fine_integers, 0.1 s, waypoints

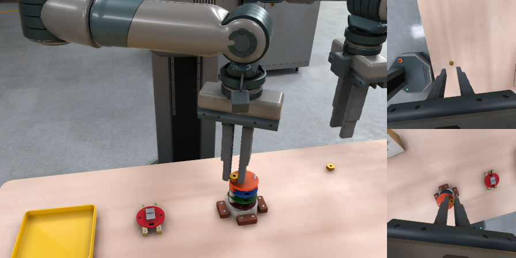R 647 46 93, 0 0 -100, -37 -93 0, 16. L 542 286 114, 0 0 -100, 99 10 0, 30. Camera 1161 -69 532, -83 7 -55, 8 100 0
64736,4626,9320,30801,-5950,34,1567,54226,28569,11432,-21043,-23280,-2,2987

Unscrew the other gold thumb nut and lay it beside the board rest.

64718,4669,9192,30485,7532,24,0,54213,28496,11328,-21041,-23279,-13,2987
